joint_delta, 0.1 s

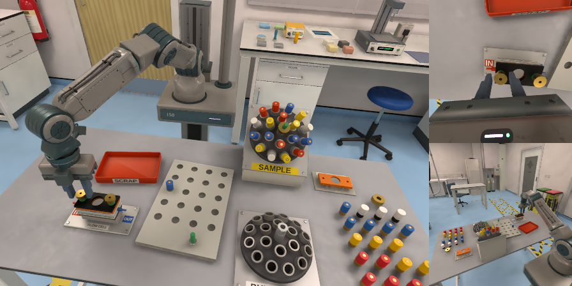R joints 2 57 -31 55 27 73 143, 708 -183 101, 0 0 -100, -14 99 0, 34. Torso joints 517. Camera 1119 184 653, -77 -4 -63, -9 99 5

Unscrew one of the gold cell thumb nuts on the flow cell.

R500500500500500500500485
